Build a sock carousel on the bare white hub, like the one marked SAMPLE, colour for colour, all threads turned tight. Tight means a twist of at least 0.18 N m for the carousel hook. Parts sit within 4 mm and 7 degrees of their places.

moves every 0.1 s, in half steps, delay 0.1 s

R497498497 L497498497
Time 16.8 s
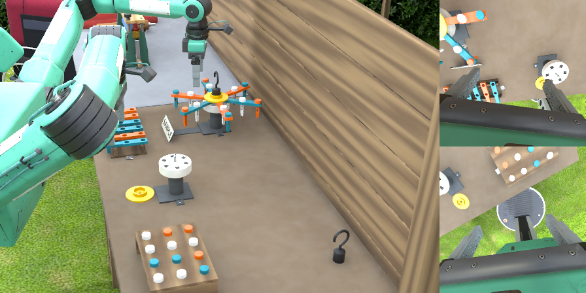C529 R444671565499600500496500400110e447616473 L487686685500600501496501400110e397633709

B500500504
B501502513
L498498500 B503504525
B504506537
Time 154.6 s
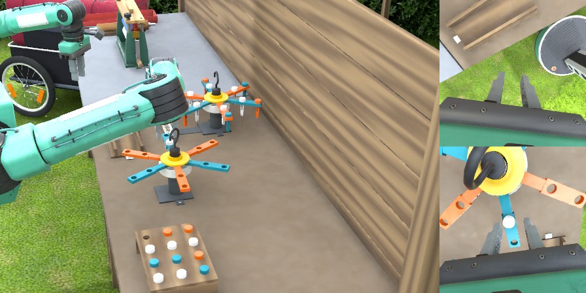C529 R463725659500600500403500475038e471650569 L387700716501600499465500406028e304669749

R439492406500498500500e508476430
R450500388e510482412
R466500377e507486397
R488500372
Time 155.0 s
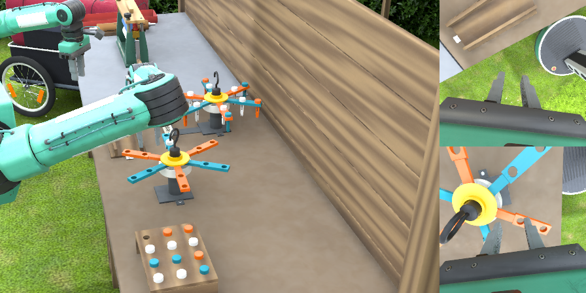C529 R452723639501600501403501474038e472643553 L387700716501600499465500406028e304669749

R509500371
R529500373498498502500
R541500376e485518369
R550500378e474522369
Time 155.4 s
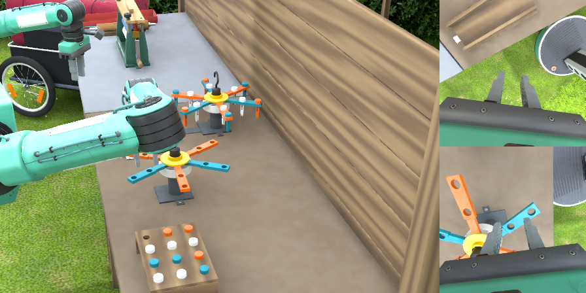C529 R455722612500600501404500473038e472644526 L387700716501600499465500406028e304670749

R558500382e467528374
R563500385
R567498386498498498500
R570500389
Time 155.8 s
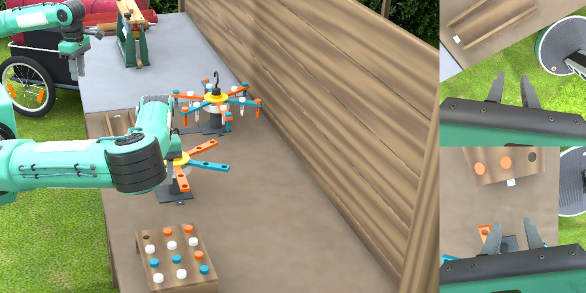C529 R467723587500600501404500473038e465650498 L387700716501600499465500406028e304670749

R572500391e452540413
R573506396e454532430
R567516404
R549542431
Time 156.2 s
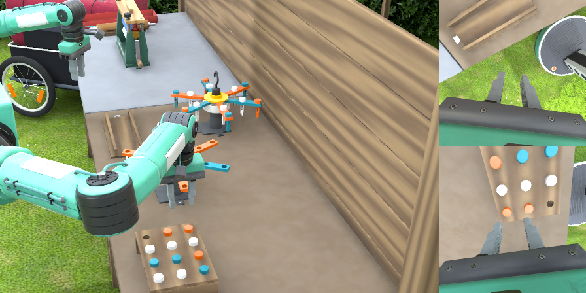C529 R483724565500600501404500472038e455659478 L387700716501600499465500406028e304669749

R528568459
R514580483
R503578495
R498556500
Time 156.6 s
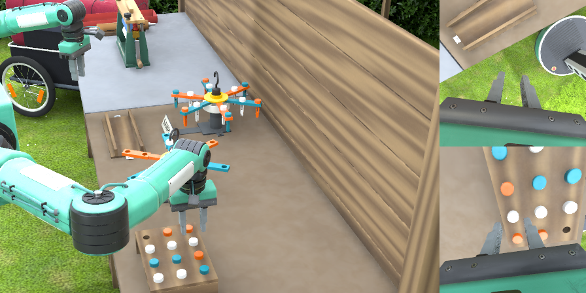C529 R488738557500600500404500472038e451666473 L387700716500600499465500406028e304669749

R498530500
R500510500
R498502500
hold
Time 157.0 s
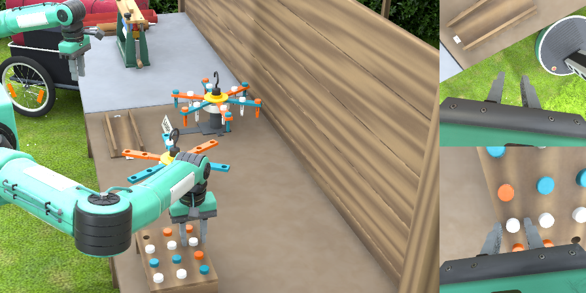C529 R488745557500600500404500472038e453668474 L387700716501600499465500406028e304669749

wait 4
R498498502
Re505490507
hold
hold
hold
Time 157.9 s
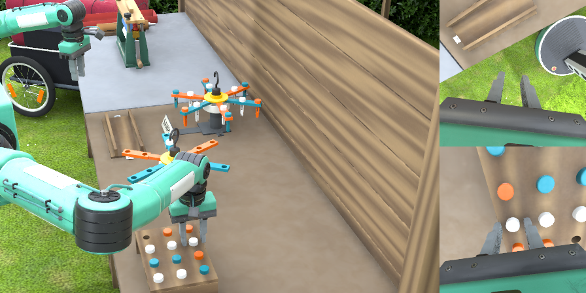C529 R488745558501600500404501472038e453666474 L387700716500600499465500406028e304670749

R498498498500498500462
hold
R498498500500500500500
hold
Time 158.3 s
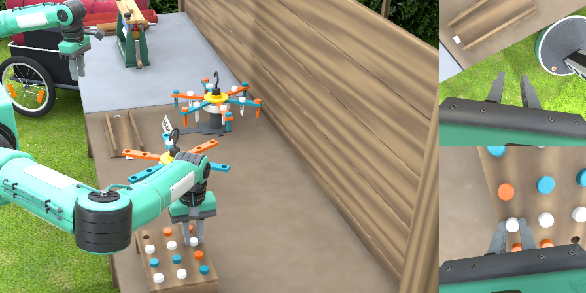C529 R488745557500600500404500471021e453667474 L387700716501600499465500406028e304670749

hold
hold
R498484500
R498464500
R498432500
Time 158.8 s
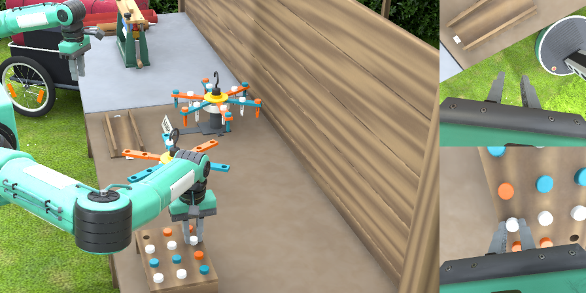C529 R488743558500600500404500472021e453666474 L387700716500600499465500406028e304670749

R496406499
R494394501
R490396510500496500500e500466508
R475416537498486500500e517460526
